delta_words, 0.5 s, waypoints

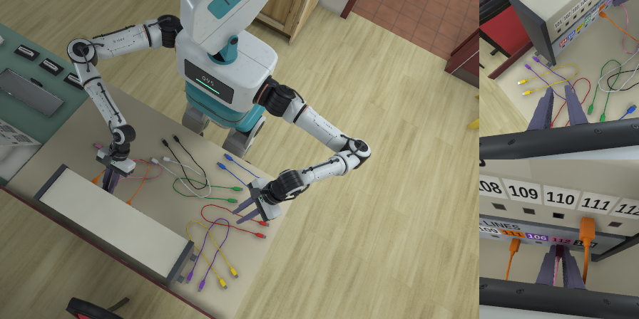R -339 1224 343, -31 77 -55, -87 0 49, 14. L 143 1068 226, -46 86 -21, -41 1 91, 24. Base. Camera 2099, 13 92 37, 99 -13 0

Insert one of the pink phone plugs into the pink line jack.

R left 1 up 1 tipaway 0 close 14 L left 1 down 1 near 1 tipaway 0 B500500500
